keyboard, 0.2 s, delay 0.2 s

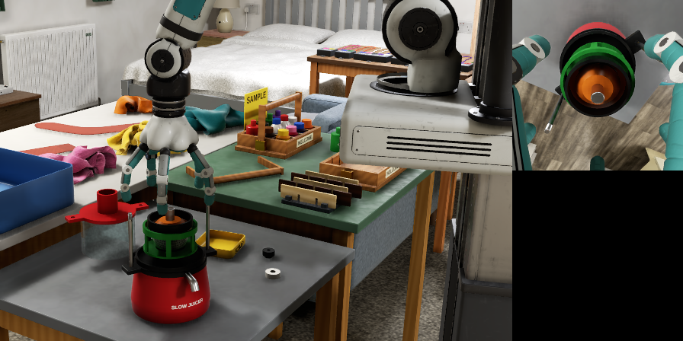R -148 473 1333, 0 100 0, 54 0 -84, 140, tips 0 -78 146, 74 -25 146, 46 64 147, -46 63 147, -75 -25 146. Base. Camera 712, 1 31 95, 100 -3 0

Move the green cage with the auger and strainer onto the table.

> d1 f11 x4 thumb 0 6 0 index -2 1 0 middle -1 -1 0 ring 1 -1 0 little 3 1 0
